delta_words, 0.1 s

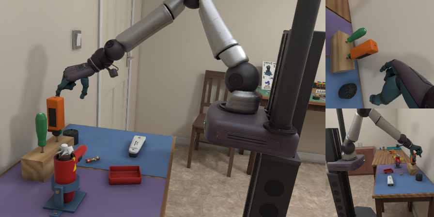R -323 257 931, -34 91 25, -80 -14 -58, 51, tips 15 2 124, 15 91 126, 6 43 74, -10 40 66, -21 39 59. Base. Camera 463, 3 29 96, 100 -9 0

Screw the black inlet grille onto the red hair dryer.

R left 7 down 61 away 24 tipnear 11 cw 8 tipright 11 open 1t500499500i500500500m500500499r500500500l501500500 B500500500
